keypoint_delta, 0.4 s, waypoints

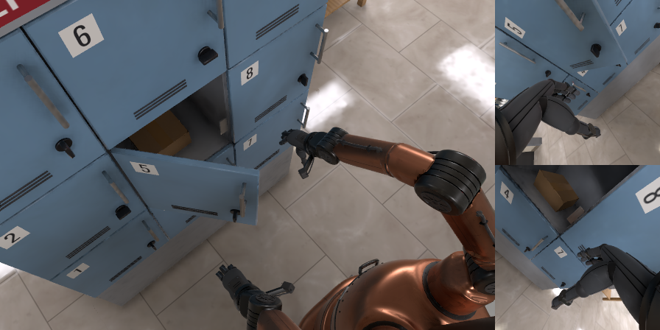R 125 1096 536, 0 100 0, -64 0 77, 81, tips 13 -10 103, 18 89 104, 3 90 105, -11 90 102. L -29 1090 169, 2 100 3, 66 0 -75, 69, tips 13 2 104, 18 -79 105, 3 -81 105, -11 -81 102. Camera 2059, -1 91 41, 100 1 0

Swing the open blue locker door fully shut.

R540500507 L480514509520496558531491524t500492500i500505499m500507500r500507500
